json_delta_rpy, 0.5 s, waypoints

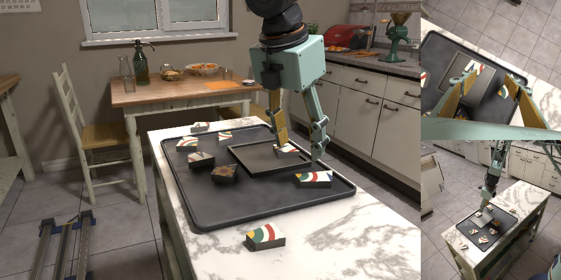R 812 7 74, 28 9 -96, 33 -94 1, 87. Camera 435 -531 365, 27 88 -40, 95 -31 -4

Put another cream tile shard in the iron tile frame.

{"arm": {"position": {"x": -4.1, "y": -71.1, "z": -3.9}, "rotation": {"roll": 4.2, "pitch": -8.8, "yaw": 31.5}}}
